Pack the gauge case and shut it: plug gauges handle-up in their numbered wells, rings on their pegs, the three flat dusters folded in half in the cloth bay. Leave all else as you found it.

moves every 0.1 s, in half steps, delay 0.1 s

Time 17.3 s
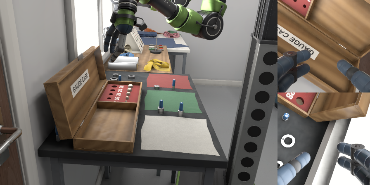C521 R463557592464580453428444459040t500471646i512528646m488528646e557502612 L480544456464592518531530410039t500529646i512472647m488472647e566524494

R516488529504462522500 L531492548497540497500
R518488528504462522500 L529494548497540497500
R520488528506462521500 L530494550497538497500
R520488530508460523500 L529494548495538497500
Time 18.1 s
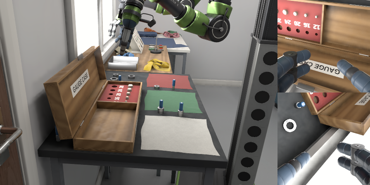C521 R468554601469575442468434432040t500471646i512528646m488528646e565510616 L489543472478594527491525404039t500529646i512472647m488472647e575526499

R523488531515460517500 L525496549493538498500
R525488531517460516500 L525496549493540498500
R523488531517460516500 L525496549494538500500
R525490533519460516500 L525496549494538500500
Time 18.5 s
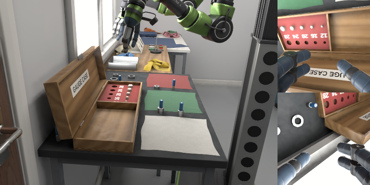C521 R471552606474577442491438422040t500471646i512528646m488528646e569512617 L493543480485595527470521407039t500529646i512472647m488472647e579527502

R524490535520460513500 L525498549491538498500
R524488535522460513500 L523496550491538498500
R522490538522462513500 L523498550491538498500
R520490538524462512500 L521498550492538500500
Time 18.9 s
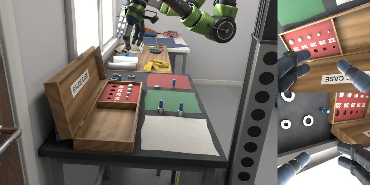C521 R475551611481582446514448416040t500471646i512528646m488528646e572514618 L496542488492597525451518414039t500529646i512472647m488472647e583528504

R519490541523460510500 L521498550490538501500
R519490541525460508500 L521498550490538501500
R519490541527460507500 L521498550490536501500
R517492543529462507500 L522498552490536501500
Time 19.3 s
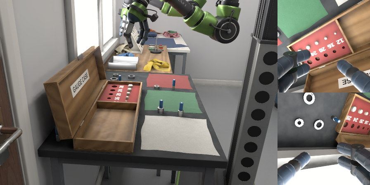C521 R478549618487588453536460416040t500471646i512528646m488528646e574515619 L499542496497598520434513426039t500529646i512472647m488472647e587528505

R516490543529462507500 L521500550490536501500
R514490546530462505500 L520500551488536501500
R512488546532462504500 L520500551488536501500
R512490546532462502500 L520500551488536501500
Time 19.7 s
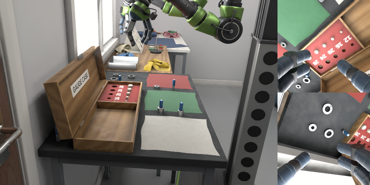C521 R480548625493594466555475420040t500471646i512528646m488528646e576516619 L502542504500599514421508440039t500529646i512472647m488472647e591529506

R510488545532464502500 L519500549488536503500
R510488545531464500500 L518500547488534503500
R507488542531468500500 L518500545490532503500
R506490540529470499500 L517498541490530503500
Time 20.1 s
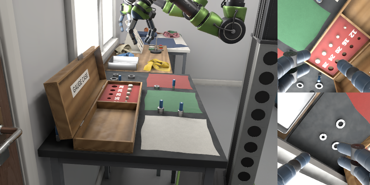C521 R481547633497598482571489430040t500471646i512528646m488528646e577517619 L505543512501600507410504456039t500529646i512472647m488472647e595529506

R505492534524476498500 L514498536492524502500
R503492528520480499500 L513500527492520502500
R502494522516484498500 L510500522494516502500
R502494516512488499500 L508500516496512501500
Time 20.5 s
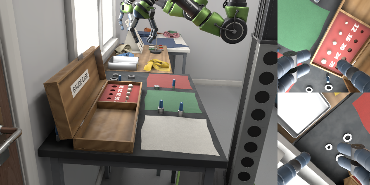C521 R481545639500600495580497440040t500471646i512528646m488528646e577517619 L507543517501600501405501469039t500529646i512472647m488472647e597529506

R503496510508492500500
hold
L502498501500502500500
hold
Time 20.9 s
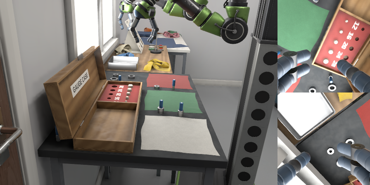C521 R481545641500600500582500443040t500471646i512528646m488528646e577517619 L507543519500600500404500473039t500529646i512472647m488472647e598529505

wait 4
R504498501 L504498501
hold
hold
R504498499 L504498499
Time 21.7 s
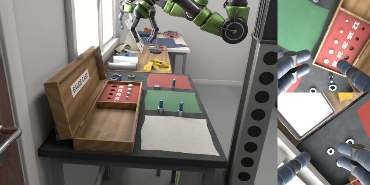C521 R482545641500600500582500443040t500471646i512528646m488528646e577517619 L507543519500600500404500473039t500529646i512472647m488472647e598529505

hold
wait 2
B498504503
B492514512
B483527524
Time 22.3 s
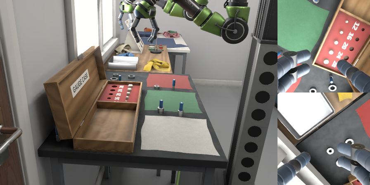C521 R481545639500600500583500444040t500471646i512528646m488528646e577517619 L508542518501600500404500473039t500529646i512472647m488472647e598529505

B475539534
B471546540
B470549542
B471546540
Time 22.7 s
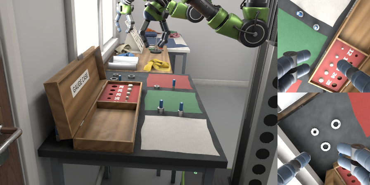C521 R480545599500600500589500454040t500471646i512528646m488528646e578518590 L521542481500600501408500462039t500529646i512472647m488472647e612529480

B475539533
B483528524
B492514513
hold
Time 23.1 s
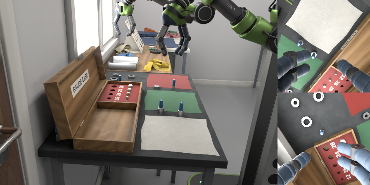C521 R482544574500600501592500460040t500471646i512528646m488528646e579517574 L531542459500600501411501455039t500529646i512472647m488472647e621529466

hold
hold
hold
hold
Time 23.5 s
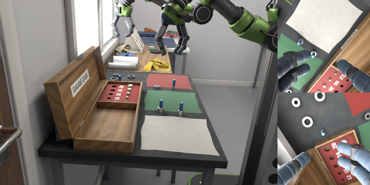C521 R481546576500600500592500460040t500471646i512528646m488528646e579517573 L530542462501600500411501455039t500529646i512472647m488472647e621529465

hold
hold
hold
hold
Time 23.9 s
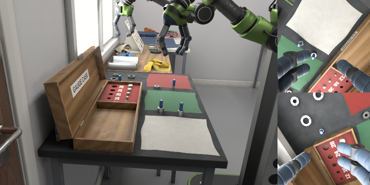C521 R482545574500600500592500461040t500471646i512528646m488528646e580517573 L531542460500600501411500455039t500529646i512472647m488472647e622529465

hold
hold
hold
hold
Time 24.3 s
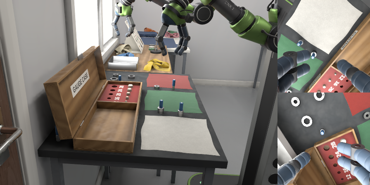C521 R481545575500600500592500460040t500471646i512528646m488528646e579517573 L530542461500600500411501455039t500529646i512472647m488472647e622529465

R504502499 L504504499
R502514499e496514501 L502514499e496516501
R501532502e496532501 L501532502e496534501
R501550502e498548501 L501548502e496550501
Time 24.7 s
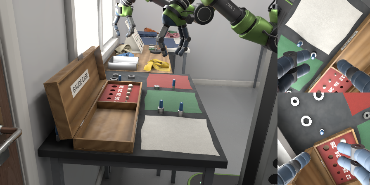C521 R482546575500600500592500460040t500471646i512528646m488528646e580518573 L531544460500600500411500455039t500529646i512472647m488472647e622529465

R501562502e500556500 L501562502e502556499
R502564499e500556500 L502564499e502556499
R504560499e500556500 L504562499e502556499
R504558499e500556500 L504560499e500556500
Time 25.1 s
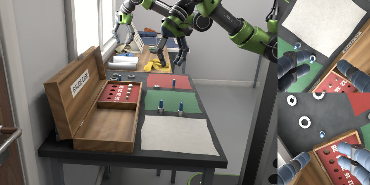C521 R481557575500600500592500460040t500471646i512528646m488528646e580528573 L531555460500600500411501455039t500529646i512472647m488472647e623539465

R504556499e498556501 L504556499e498556501
R502554499e498556501 L502554499e498556501
R502554501e498554501 L502554499e498556501
R501552502e498554501 L502554501e498556501
